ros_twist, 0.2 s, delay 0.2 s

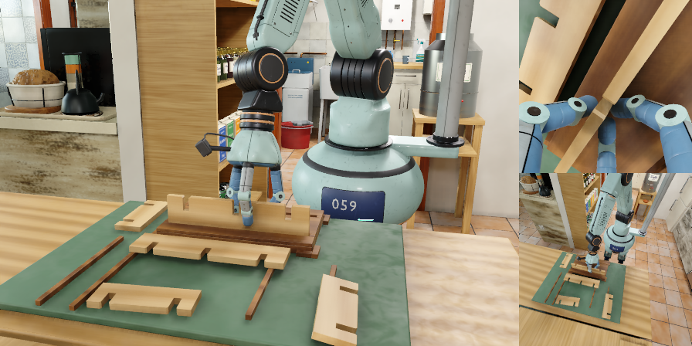R 441 -153 51, 27 0 -96, -96 0 -27, 14, tips 0 -17 144, 11 8 143, -11 8 143. Base. Camera 1211 52 358, -93 -23 -27, -24 97 0

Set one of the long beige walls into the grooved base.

twist: {linear: {x: 0.006, y: 0.004, z: -0.006}, angular: {x: 0.03, y: 0.75, z: 0.00}}
gripper: {position: 0.000}
thumb: {thumb_x: 0.000, thumb_y: 0.010, thumb_z: 0.001}
index: {index_x: -0.009, index_y: -0.006, index_z: -0.005}
middle: {middle_x: 0.006, middle_y: -0.003, middle_z: -0.004}
cmd_vel: {linear: {x: 0.000, y: 0.000}, angular: {z: 0.00}}
